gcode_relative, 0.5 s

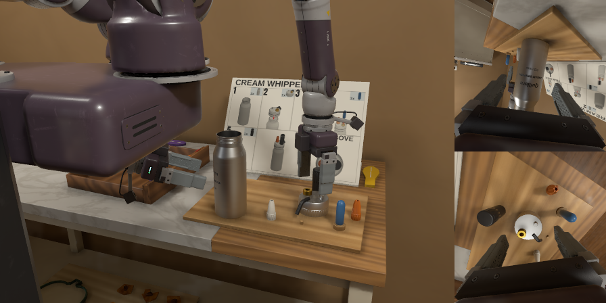R 455 -331 92, 0 0 -100, -81 -59 0, 94. L 352 -84 118, 48 -81 -33, 86 51 0, 94. Base. Camera -362 -435 447, 88 34 -33, 35 -94 -2

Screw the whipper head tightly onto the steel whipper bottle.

T1 G91 G1 X3.7 Y-1.7 Z-6.9 A0.2 B0.3 C2.8 S94.0
T2 G91 G1 X-0.1 Y-0.4 Z-0.1
